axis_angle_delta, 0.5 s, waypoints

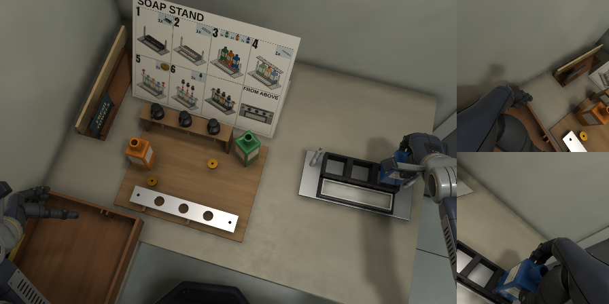R 532 -454 162, 0 -1 -100, 99 -12 0, 43, tips 15 17 124, 24 75 125, 6 75 125, -10 43 56, -22 41 51. L 340 302 197, 36 -56 -75, -44 -81 39, 96, tips 15 12 123, 21 -106 124, 4 -106 125, -13 -107 122, -28 -104 102. Base. Camera 173 -94 1072, 35 5 -94, 11 -99 -1

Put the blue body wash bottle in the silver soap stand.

right position: -0.1 0.1 -2.9; rotation: 0.17 -0.65 0.74 0.7; gripper: 2.8; thumb: 0.2 2.1 -0.4; index: -0.1 -1.1 -0.2; middle: 0.0 -0.9 -0.2; ring: 0.0 0.0 0.0; little: 0.1 -0.1 0.1
left position: 0.0 0.0 0.0; rotation: -1.00 -0.01 -0.03 0.1
base: 0.0 0.0 0.0
